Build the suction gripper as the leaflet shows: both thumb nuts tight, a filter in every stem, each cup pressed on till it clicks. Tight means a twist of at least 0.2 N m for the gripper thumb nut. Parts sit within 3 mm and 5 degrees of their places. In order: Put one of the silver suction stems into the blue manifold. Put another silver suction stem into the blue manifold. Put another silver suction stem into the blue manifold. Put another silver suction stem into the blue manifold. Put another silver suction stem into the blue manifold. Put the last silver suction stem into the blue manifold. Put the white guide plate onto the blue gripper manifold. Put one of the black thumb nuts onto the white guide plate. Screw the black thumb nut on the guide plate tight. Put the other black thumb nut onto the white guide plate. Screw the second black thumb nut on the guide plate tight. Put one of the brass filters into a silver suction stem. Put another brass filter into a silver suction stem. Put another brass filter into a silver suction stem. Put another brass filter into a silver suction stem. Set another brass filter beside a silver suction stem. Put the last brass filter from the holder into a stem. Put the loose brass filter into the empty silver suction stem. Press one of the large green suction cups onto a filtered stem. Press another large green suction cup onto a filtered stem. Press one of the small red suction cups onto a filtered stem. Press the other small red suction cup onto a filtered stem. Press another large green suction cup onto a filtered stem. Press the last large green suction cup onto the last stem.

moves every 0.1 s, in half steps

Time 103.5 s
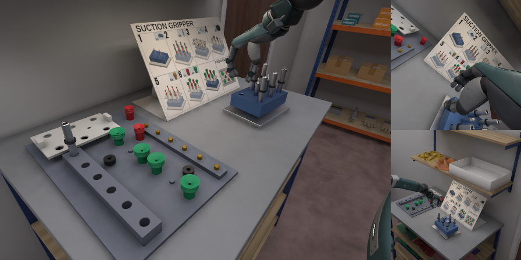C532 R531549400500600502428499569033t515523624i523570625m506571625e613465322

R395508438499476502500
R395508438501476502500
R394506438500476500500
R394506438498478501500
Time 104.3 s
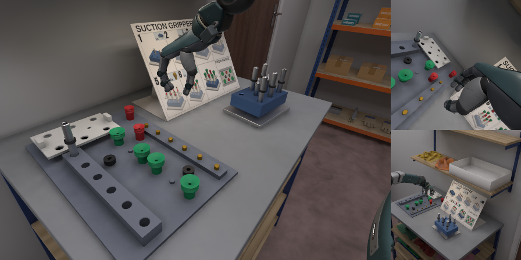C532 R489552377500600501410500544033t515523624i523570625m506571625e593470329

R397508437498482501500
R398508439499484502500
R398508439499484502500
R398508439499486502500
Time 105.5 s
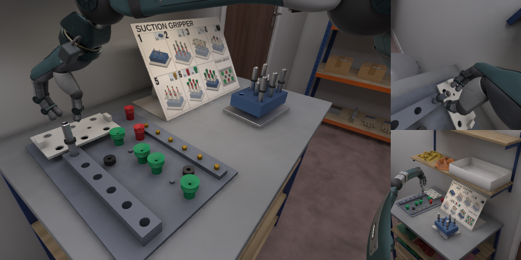C532 R438557347500600500402500520033t515523624i523570625m506571625e554498328

hold
hold
R500500500
hold
R500506500t500505500i500496500m500495500
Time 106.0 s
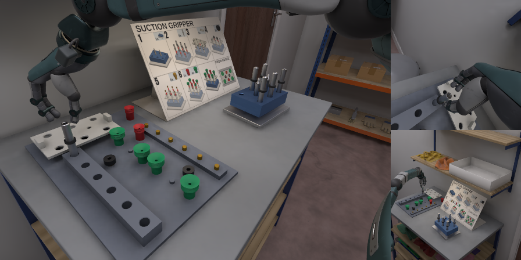C532 R437557347500600500402500520033t515523624i523570625m506571625e553499328

R500516500
R500528500i500496500m501495500
R500538500t500504500i500495500m501495500
R500538500t500503500m500495500
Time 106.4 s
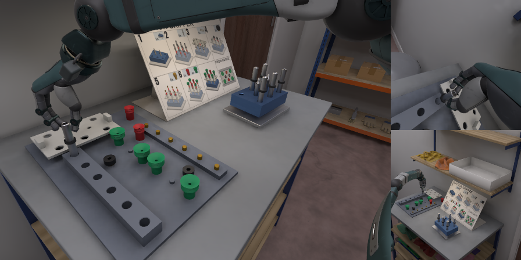C532 R437563347500600500402500520021t515529624i523565625m507564626e553500328

R500528500t500503500i500495500m500494500
R502516499t500503500i500495500m500494500
R500506500t500503500i500495500m500494500
Rt500504500i500495500m500494500
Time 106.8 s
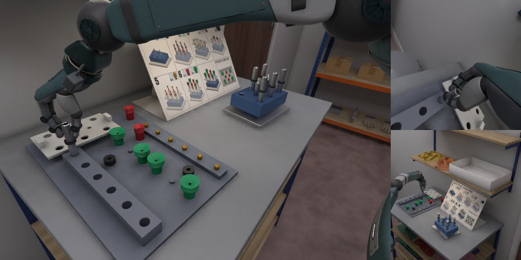C532 R437566347500600500402500520012t515531624i523559625m507558626e552500328

Rt500504500i500495500m500494500
Rt499500500i500498500m500499499
Rt500504499i500499499m500498498
Rt501509497i499497498m499496497
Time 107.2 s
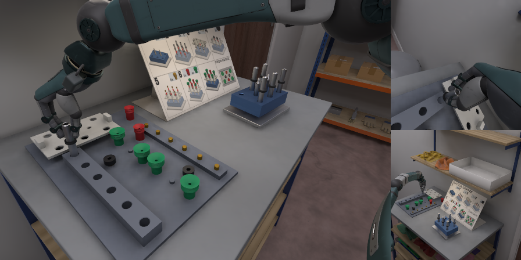C532 R437566347500600500402500520010t515532625i524557625m507556625e552500328

Rt501512496i499496498
Rm499495498
R500496500t500508498
R502488499t500506499m500496499
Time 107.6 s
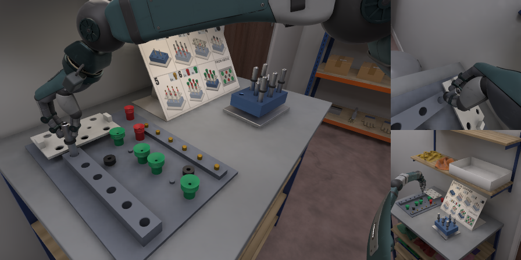C532 R437566347500600500402500520008t516533624i524558625m506555625e552500328

R502476499
R500464500
R503460503
R508464508
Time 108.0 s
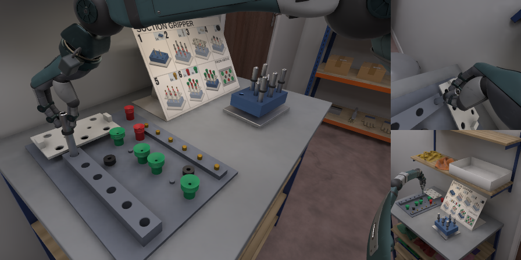C532 R438559347500600500402500520009t515533624i524557625m506555626e553499328

R523470516500502500500
R539480529500506500500
R560486544500508500500
R576488556500512500500
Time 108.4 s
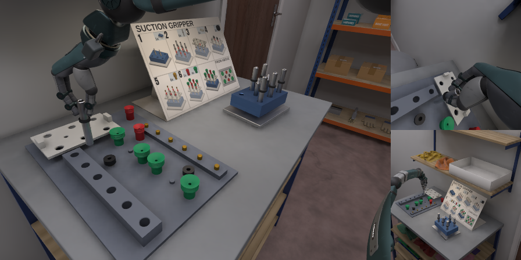C532 R447555354499600500403499524009t515533624i524557625m506555626e560492329

R586490563499514498500t500509497
R589492567499514498500t500510497m500496498
R590492568499514498500t501511497i499495499m500495498
R590492568500516500500t501510497
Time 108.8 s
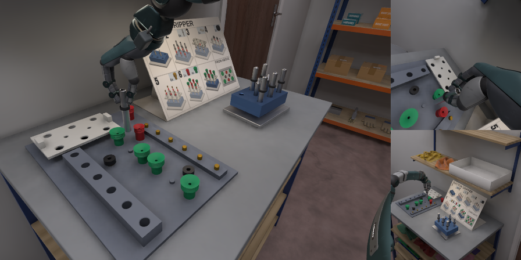C532 R465553367500600500406500534008t515533624i524558626m506555626e573481331

R590490570500518500500
R590490570499518498500i499494498
R588490571499518498500
R588492571499518498500
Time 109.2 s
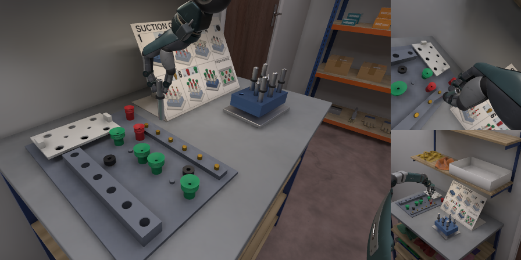C532 R483552380499600500411499546008t516533624i524557626m506555626e585474332

R591492572499518498500
R591492572499520498500
R591492572499520498500
R591492572499520498500
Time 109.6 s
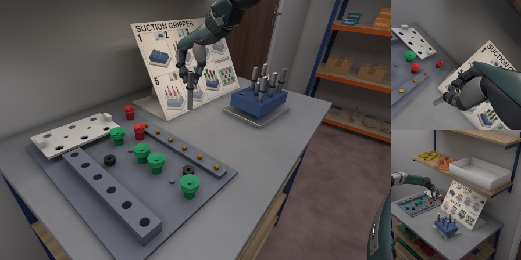C532 R501550394500600500419500558008t516533624i524557626m506555626e595471332

R593492572502520499500
R593492572502522499500
R593492572500522500500
R591492572499524498500
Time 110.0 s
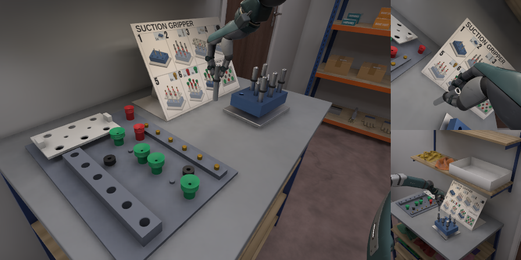C532 R520549408499600500429500570008t516533624i524557626m506555626e602468332

R588490571499522498500
R585492566499520498500
R576494558500518500500
R561494547502516499500
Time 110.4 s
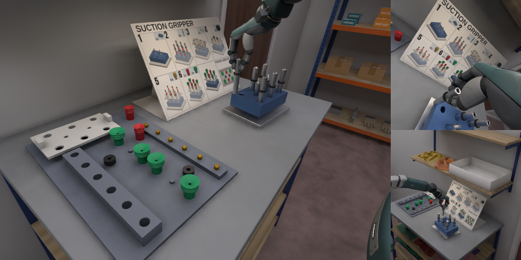C532 R535547420500600500440500580008t516533624i524557626m506555626e606468332

R545496535502510499500
R532500524499506498500
R519500516500504500500
hold
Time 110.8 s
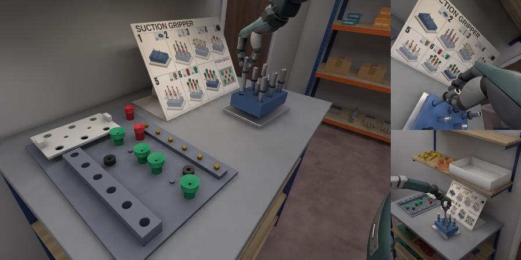C532 R541547424500600500444500583008t516533624i524557626m506555626e608468333

hold
hold
R499508502
R499516504500500500500
R499522504
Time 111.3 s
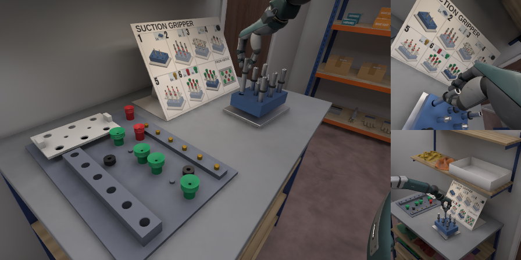C532 R541549425500600500444500583008t516533624i524557626m506555626e607468334

R499522502
R500528500
R499532498
R500530500
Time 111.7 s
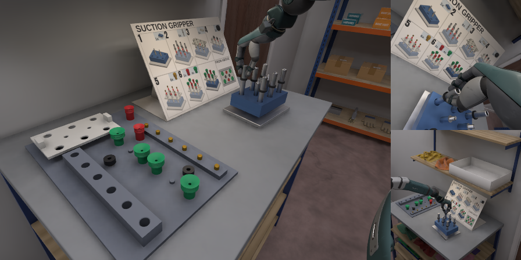C532 R541554425500600500444500583008t516533624i524557626m506555626e606469335

R500522500
R500512500
hold
hold
